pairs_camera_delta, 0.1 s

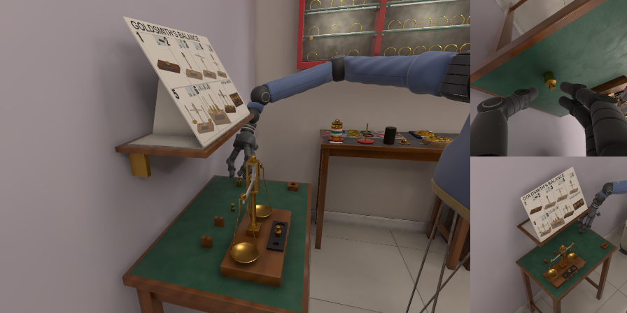R 11 65 1038, -22 93 -28, 68 -6 -73, 39, tips 0 -32 177, 15 30 178, -15 30 178. Base. Camera 462, -4 -94 -33

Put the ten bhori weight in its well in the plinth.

position x=+2 y=+15 z=-1 rotation rx=+1.1 ry=+0.5 rz=+0.0 grip=-11 thumb thumb_x=+0 thumb_y=+6 thumb_z=+0 index index_x=+0 index_y=-5 index_z=+0 middle middle_x=+0 middle_y=-5 middle_z=+0 | base forward=+0 left=+0 turn_left=+0.0
